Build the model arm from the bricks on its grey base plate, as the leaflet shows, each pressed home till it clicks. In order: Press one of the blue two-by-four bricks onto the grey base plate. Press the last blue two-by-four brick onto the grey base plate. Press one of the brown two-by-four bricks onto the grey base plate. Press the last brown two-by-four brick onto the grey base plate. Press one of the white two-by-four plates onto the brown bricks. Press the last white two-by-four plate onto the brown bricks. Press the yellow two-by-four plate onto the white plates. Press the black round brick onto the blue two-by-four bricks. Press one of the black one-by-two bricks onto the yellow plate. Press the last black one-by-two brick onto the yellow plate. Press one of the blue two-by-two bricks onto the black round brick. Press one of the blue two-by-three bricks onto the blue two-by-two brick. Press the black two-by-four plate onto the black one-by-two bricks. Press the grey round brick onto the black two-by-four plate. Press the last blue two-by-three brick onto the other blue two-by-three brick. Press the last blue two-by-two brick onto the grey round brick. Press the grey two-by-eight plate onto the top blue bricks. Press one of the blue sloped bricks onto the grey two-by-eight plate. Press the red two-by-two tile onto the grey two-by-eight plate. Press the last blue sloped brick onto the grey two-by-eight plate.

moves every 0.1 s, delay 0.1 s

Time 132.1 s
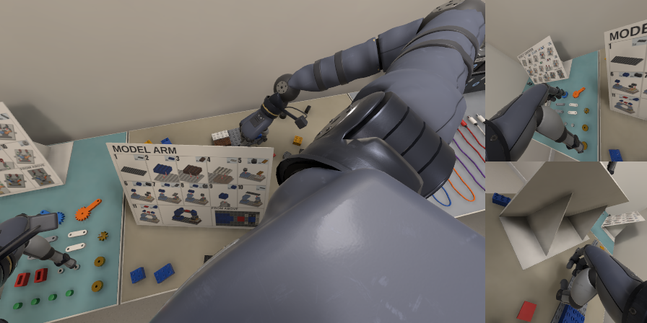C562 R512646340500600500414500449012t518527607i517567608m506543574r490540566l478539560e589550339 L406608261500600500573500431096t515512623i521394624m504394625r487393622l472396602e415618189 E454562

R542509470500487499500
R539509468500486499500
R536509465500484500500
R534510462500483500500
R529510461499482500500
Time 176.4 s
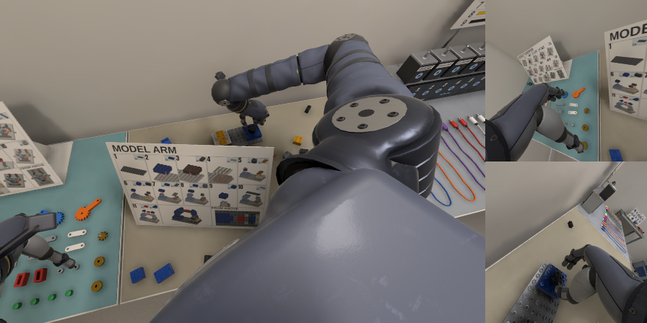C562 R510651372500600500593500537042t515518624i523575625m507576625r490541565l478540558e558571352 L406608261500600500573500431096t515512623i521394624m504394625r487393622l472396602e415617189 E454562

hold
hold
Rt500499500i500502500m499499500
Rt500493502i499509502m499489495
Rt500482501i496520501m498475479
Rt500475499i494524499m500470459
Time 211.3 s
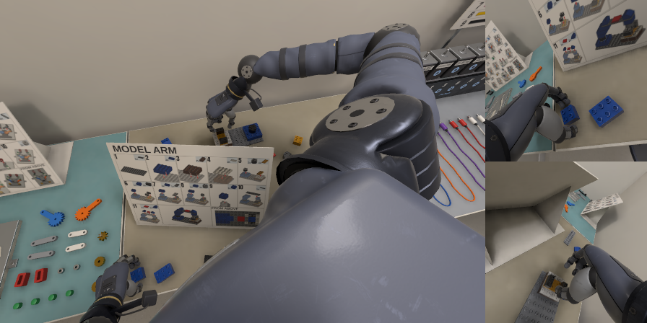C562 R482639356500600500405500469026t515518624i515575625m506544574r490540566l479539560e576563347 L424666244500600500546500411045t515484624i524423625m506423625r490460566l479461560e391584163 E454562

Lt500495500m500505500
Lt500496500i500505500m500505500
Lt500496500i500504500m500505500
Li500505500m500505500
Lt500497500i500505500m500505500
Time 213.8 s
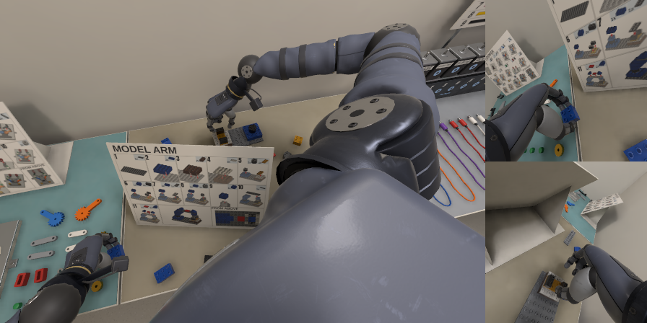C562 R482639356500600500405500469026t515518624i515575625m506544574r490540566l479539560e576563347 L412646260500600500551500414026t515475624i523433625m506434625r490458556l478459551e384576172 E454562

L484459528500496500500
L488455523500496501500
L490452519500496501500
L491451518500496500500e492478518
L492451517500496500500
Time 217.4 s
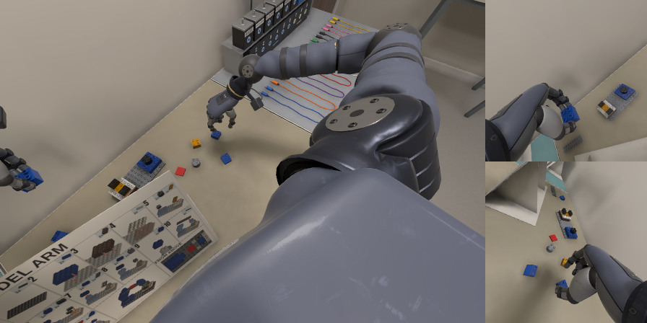C562 R483639356500600500405500469026t515518624i515575625m506544574r490540566l479539560e576563347 L397586286500600500573500431026t514475624i523434625m506434625r490457556l478458551e376552199 E454562

B500500448
L499500499 B500500456
R499499499 B500500465
B500500474
L499500498 B499500484
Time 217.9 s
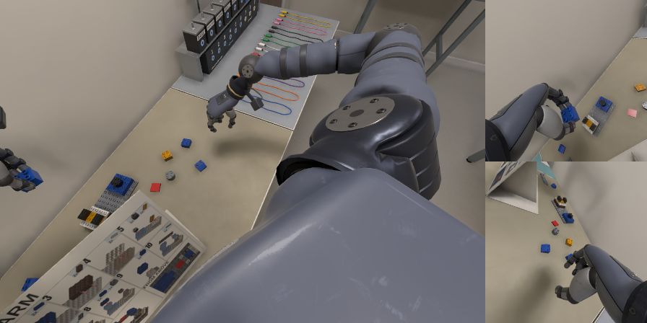C562 R482639356500600500405500469026t515518624i515575625m506544574r490540566l479539560e576563347 L396586286500600500573500431026t514475624i523434625m506434625r490457556l478458551e375552199 E454562

R498500500
hold
hold
hold
R500500500
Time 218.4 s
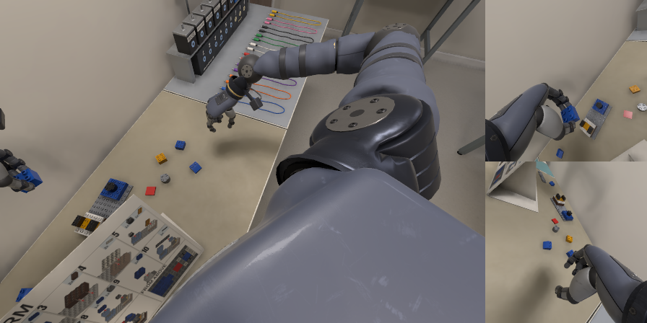C562 R482639357500600500405500469026t515518624i515575625m506544574r490540566l479539560e576563347 L396586286500600500573500431026t514475624i523434625m506434625r490457556l478458551e376552199 E454562

hold
hold
hold
hold
E508500
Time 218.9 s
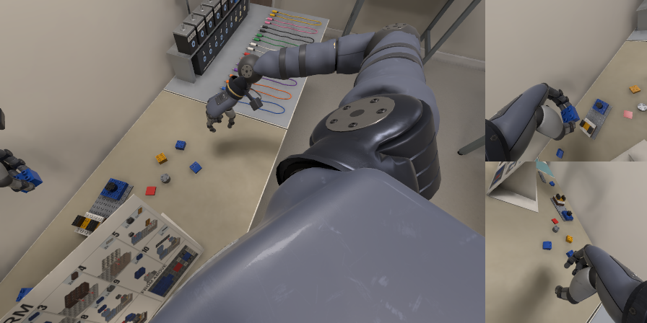C562 R482639356500600500405500469026t515518624i515575625m506544574r490540566l479539560e576563347 L396586286500600500573500431026t514475624i523434625m506434625r490457556l478458551e376552199 E454562

E531497
E564494
E596491
E619489
E627488
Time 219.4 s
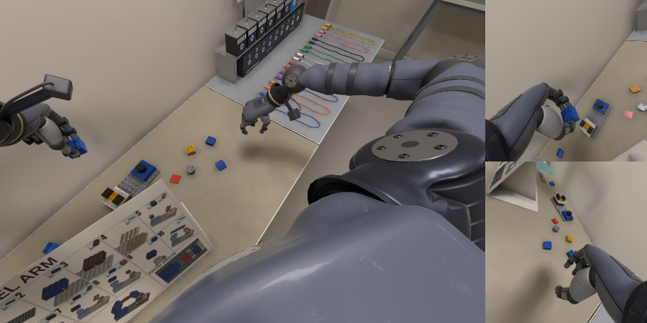C560 R518639356500600500400500497026t515518624i515575625m506544574r490540566l479539560e605564320 L416587313500600500550500413026t514475624i523434625m506434625r490457556l478458551e371552235 E470560

E618489
E594491
E559494
hold
hold
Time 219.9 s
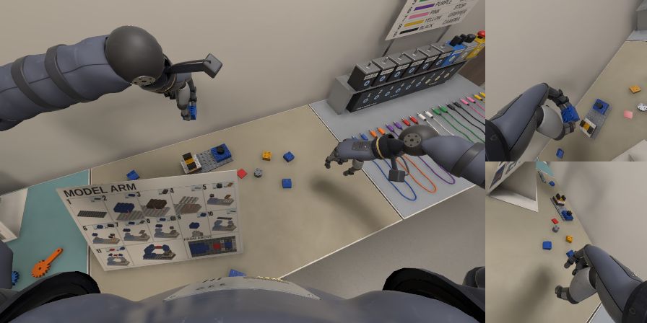C558 R578640329500600500412500548026t515518624i515575625m506544574r490540566l479539560e635565254 L469588344500600500499500400026t514475624i523434625m506434625r490457556l478458551e390553299 E500557

hold
hold
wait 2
L509499504500497500500
L520499509500494500500
L531506514500490500500t503477493i499512496
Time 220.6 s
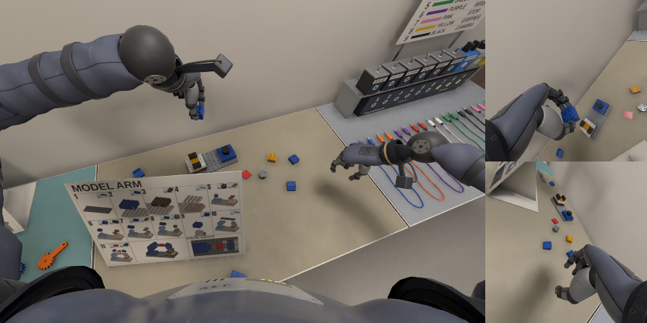C557 R581640327500600500414500550026t515518624i515575625m506544574r490540566l479539560e636565252 L473587345500600500499500400026t514475624i523434625m506434625r490457556l478458551e394553303 E502557

L539515518500488500500
L542522520500486500500
L540527520500484500500e552511520
L532534517501483500500e548513514
L523540514501482500500
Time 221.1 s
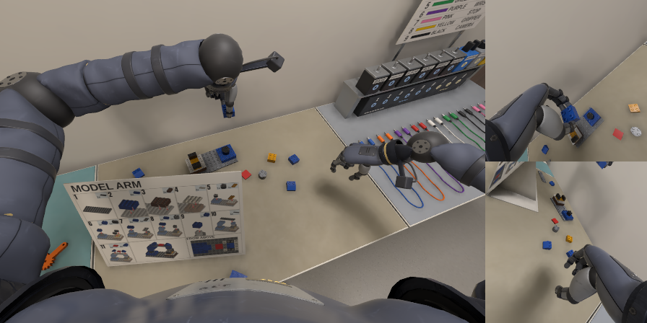C557 R580640327500600500414500550026t515518624i515575625m506544574r490540566l479539560e636565251 L492596355500600499523499403026t515475624i524434625m506434625r490457556l478458551e418557315 E502557

L507546510501483500500
L493550506500486500500
L484551505500491500500e497524494
L481550507501496500500e492520493
L480548510501501500500e488519492
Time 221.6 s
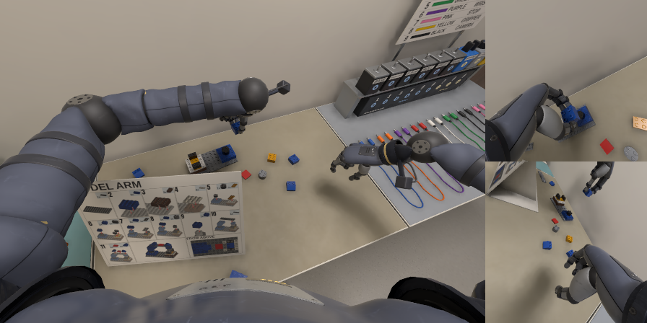C557 R580640327500600500414500550026t515518624i515575625m506544574r490540566l479539560e636565251 L495622360500600499548500412026t515475624i524434625m506434625r490457556l478458551e429570316 E502557

L480547511500504500500e487518491
L482543511500506500500e487516491
L485538510500506499500e490513492
L490531506500504499500
L495524502501502500500
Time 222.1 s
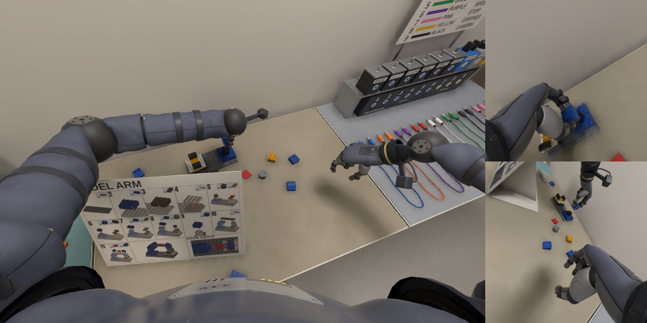C557 R581640327500600500414500550026t515518624i515575625m506544574r490540566l479539560e636565251 L485646366500600499542499409026t515475624i524434625m506434625r490457556l478458551e423579311 E502557

L499513500
hold
L500500500
hold
hold
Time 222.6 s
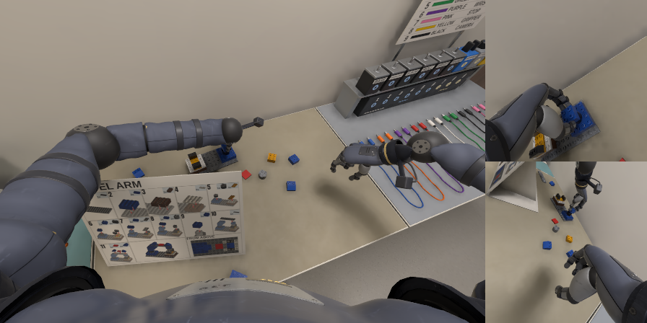C557 R581640327500600500414500550026t515518624i515575625m506544574r490540566l479539560e636565251 L484653366500600500541500409026t515475624i524434625m506434625r490457556l478458551e423582310 E502557

L499502500500499500500
L499504501500498500500
L499504501500498500500
L499502501
L498501500
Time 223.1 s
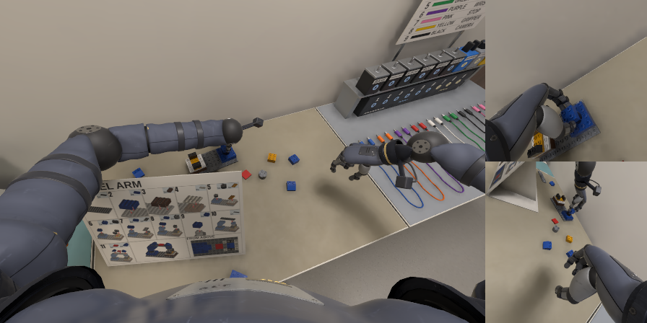C557 R581640327500600500414500550026t515518624i515575625m506544574r490540566l479539560e636565251 L483654367500600500543500410026t515475624i524434625m506434625r490457556l478458551e424583310 E502557

L498502500
L499502500
L500502500
L500503500
hold
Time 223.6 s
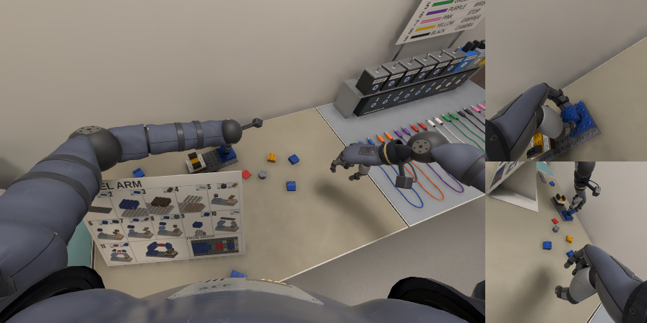C557 R581640327500600500414500550026t515518624i515575625m506544574r490540566l479539560e636565252 L483655367500600500543500410026t515475624i524434625m506434625r490457556l478458551e424583310 E502557

hold
L499504500t504466486i498517494m500517493
L499507499t505461483i497520493m499519492
L499510499t505459482i497521493m499520492
L498512499m499520491
L498512499i498522492
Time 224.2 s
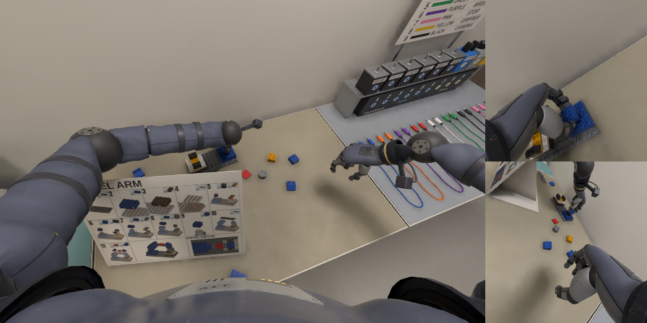C557 R581640328500600500414500550026t515518624i515575625m506544574r490540566l479539560e636565252 L483656368500600501543501410025t515474624i523434625m506434625r490457556l478458551e424584310 E502557

L498513499
Li498520493m498520491
hold
hold
L499509499
L499505500
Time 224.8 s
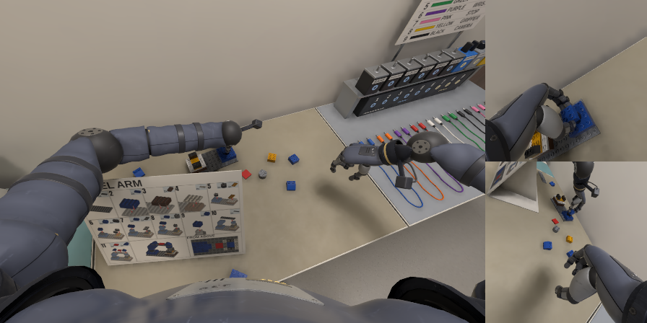C557 R581640328500600500414500550026t515518624i515575625m506544574r490540566l479539560e636565252 L483656368500600501543501410025t515474624i524434625m506434625r490457556l478458551e424584310 E502557

L499503500
L500501500t503468488i497515495m499516494
L500500500t501489497i499505498m500506498
Lt500501500i500499500m500499500
Lt500502500i501498500m500498500
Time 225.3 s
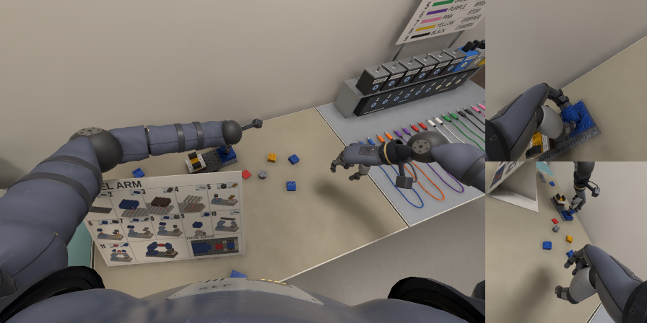C557 R581640327500600500414500550026t515518624i515575625m506544574r490540566l479539560e636565251 L483656367500600500543500410026t515475624i524433625m507434625r490457556l478458551e424584309 E502557

Lt500503500i501497500m500497500
Lt500503500i500496500m500496500
Lt500507500i500492500m500492500r500502504l500501504
Lt500505500i499495500m500494500l500501503
Lt500502500r500502507l501502506
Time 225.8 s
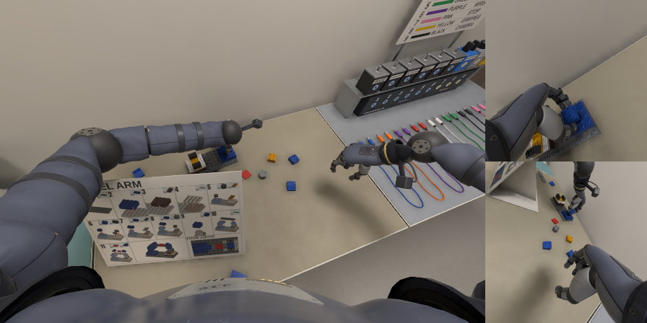C557 R581640327500600500414500550026t515518624i515575625m506544574r490540566l479539560e636565251 L483656367500600500543500410040t515482624i524426625m507426625r490458558l478459553e424584309 E502557

Rt500499500i500502500m500500501 Ll500500503
Rt500493501i501510501m499501511 Lr500500504l500500503
Rt500482502i504519502m498514535 Lr500500502l500500502
Rt500475499i507526499m499537546 Lr500500502
Rt501478497i506518498m501557537 Lr500500502
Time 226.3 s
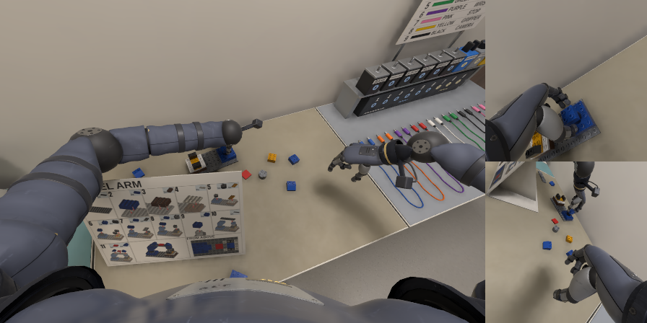C557 R581640327500600500414500550048t515506626i518590627m505549599r490540566l479539560e636565251 L483656367500600500543500410042t515482624i524425625m507425625r490460564l478460558e424584309 E502557

Ri505512497m502542517 Ll501500501
Rt500493498m501526502
Rm500512499
Ll500501501
R496501497500498500500t500513502i500488502m500491500 L500495500e498494502
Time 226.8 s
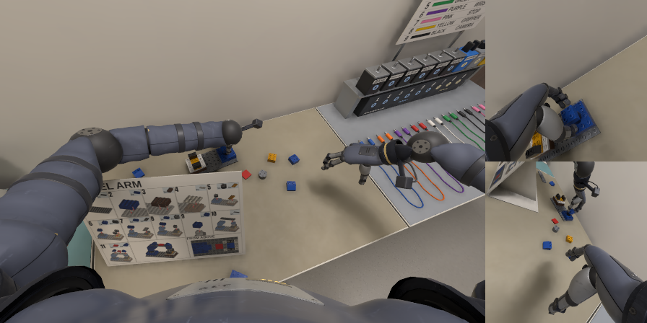C557 R581640327500600500414500550096t515488623i524606624m506605625r490540566l479539560e636565251 L483656367500600500543500410042t515482624i524425625m507425625r490459566l479460559e424584309 E502557

R489502491500495500500t500518502i500484502 L500484500e496489504
R481505483500491500500t500516501i500486501m500488500 L495473500500501500500e489486503
R474508477500487500500t500511500i500490500m500488500 L487468500500504500500e478482500
R469510473500484500500t500511500i500491500m500488500 L475468501500509500500
R467510471500483500500t500507500i500490500m500488500 L462474501499513500500
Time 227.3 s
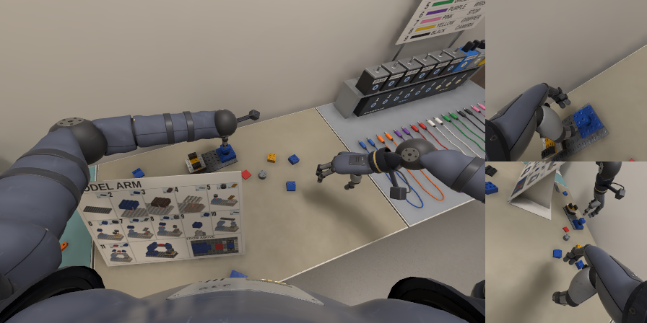C557 R571643319500600500407500535065t515507625i524587626m506588626r490540566l479539560e635566252 L479644367500600501539501408042t515482624i524425625m507425625r490459566l478461560e419578310 E502557

R466508469500482500500t500505500i500492500m500495500 L454480502499516500500
R467506469500482500500t500503500m500495500 L451484502500518500500e450479477
R469505469500482500500 L452487500500518500500e453480473
R469504468499482500500t500501500i500498500m500498500 L455488499500518499500e458482471
R470503469500482500500t500507499i499495499m500496499r500500499l500501499 L459490497500518499500
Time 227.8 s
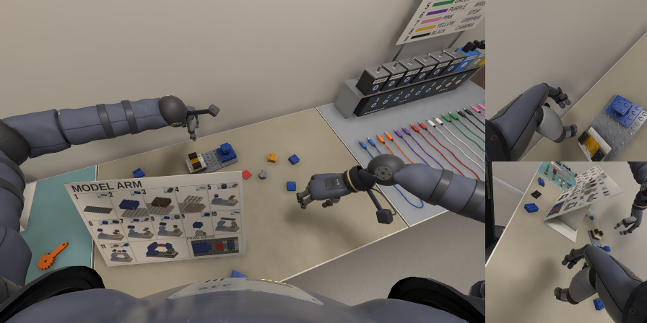C557 R554647302500600500400500502048t515515625i524578626m506578626r490540566l479539560e634571255 L455634368500600500508500400042t515482624i524425625m507425625r490459566l478461560e394567300 E502557

R470502469500482500500t500501500i500500499m500499500r499500500l500501500 L462492495500517500500
R470501469499482500500 L465493494500517500500
R471500470499482500500r500500501 L468494493500518500500
R471500470500482500500t500499500l500499500 L471495491500518500500
R471501472500482500500 L473496490499518500500
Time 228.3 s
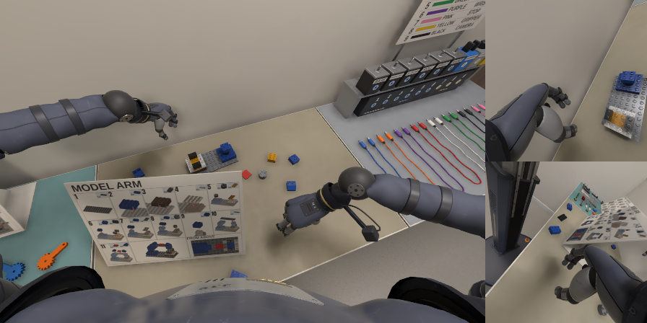C557 R537647285500600500405500468045t515516625i524578625m506577625r490540566l479540560e629579262 L435630364500600500474500403042t515482624i524425625m507425625r490459566l478461560e377560285 E502557

R470503473500482500500 L475497488499518500500
R470503475500482500500e476520524 L477499488500518500500
R470504476499483500500e473519525 L479499487500518500500
R470505478499483500500 L481500486500518500500
R470506479500482500500 L482500485500518500500
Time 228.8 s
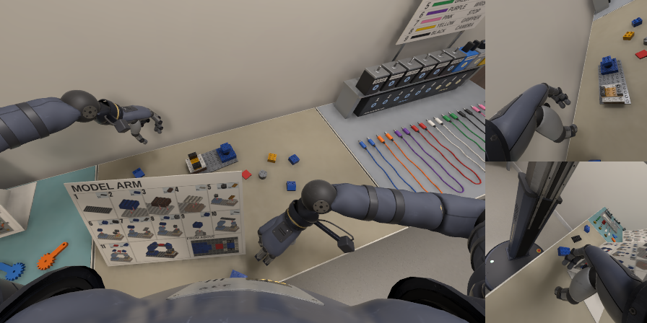C557 R521649271500600500421500438046t515516625i524578625m506577625r490540566l478539560e616590274 L422629358500600500444500417042t515482624i524425625m507425625r490459566l478461560e370556274 E502557

R470507480500482501500 L483501483500518500500
R469508482500482500500 L482502483500519500500
R469509483500482500500 L480504482500519500500
R471509485500483500500 L478506481500518500500
R474510486500485500500 L476508480500518500500
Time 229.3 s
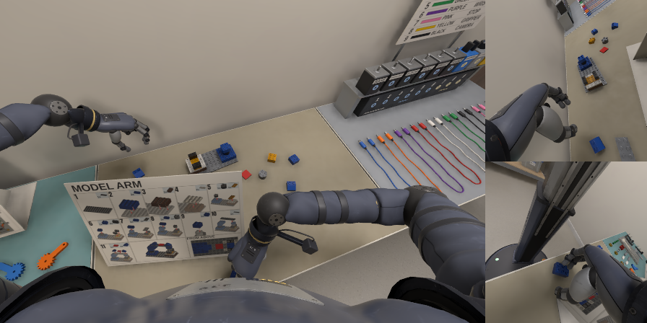C557 R504654261500600500447500415046t515516625i524578625m506577625r490540566l478539560e595602285 L412630348500600500419500441042t515482624i524425625m507425625r490459566l478461560e367556266 E502557

R478510489500488500500 L473511478500518500500
R483511491500491501500 L468515475499518500500
R490510494500494501500 L465519474499516500500
R496505498500497500500 L464523474500513501500
L466524476500511501500e499501496
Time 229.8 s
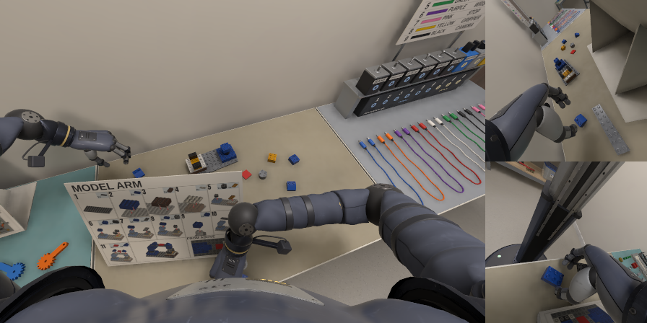C557 R495659256500600500464500407046t515516625i524578625m506577625r490540566l478539560e579607289 L395638335500600500405500469042t515482624i524425625m507425625r490459566l478461560e366558261 E502557

L469522478500508500500
L474519483500506500500
L480517487500505501500
L488512492
L495506496
